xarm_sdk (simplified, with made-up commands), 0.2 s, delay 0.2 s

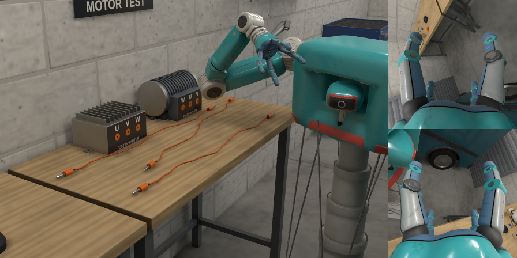R 276 -97 304, 11 86 -50, 97 -20 -12, 126, tips 0 -73 123, 72 0 123, 0 72 123, -72 0 123. L 330 483 364, 60 -48 -63, -77 -57 -29, 126, tips 0 73 123, 73 0 123, 0 -73 123, -73 0 123. Base. Camera 1296 908 600, -54 -77 -34, -82 57 1
right.set_servo_cartesian([276.0, -96.6, 304.1, -166.4, -59.1, 66.9])
right.set_gripper_position(850)
right.move_thumb(0.0, -72.5, 123.2)
right.move_index(72.4, 0.0, 123.3)
right.move_middle(0.0, 72.4, 123.3)
right.move_ring(-72.4, 0.0, 123.3)
left.set_servo_cartesian([330.3, 482.6, 363.6, -155.3, -45.7, -71.5])
left.set_gripper_position(850)
left.move_thumb(0.0, 72.7, 123.1)
left.move_index(72.8, 0.0, 123.1)
left.move_middle(0.0, -72.8, 123.1)
left.move_ring(-72.8, 0.0, 123.1)
base.move(0.0, 0.0, 0.0)

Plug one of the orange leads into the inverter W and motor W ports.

right.set_servo_cartesian([276.2, -96.9, 304.0, -166.3, -59.1, 66.8])
left.set_servo_cartesian([331.8, 480.9, 363.0, -155.3, -45.7, -71.5])
base.move(12.7, 2.3, -4.3)
